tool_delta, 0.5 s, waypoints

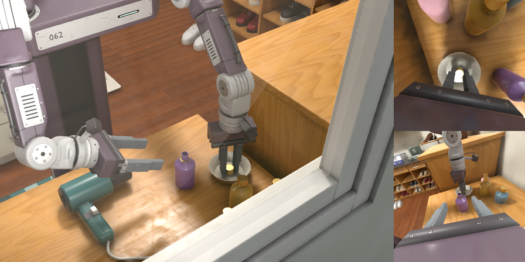R -101 740 800, 77 44 46, 51 0 -86, 70. L 93 868 889, 0 100 0, -97 0 -23, 22. Camera 1666, 1 64 77, 100 -1 0

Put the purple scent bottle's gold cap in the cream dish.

R500500500500500500500 L501500495500500500514
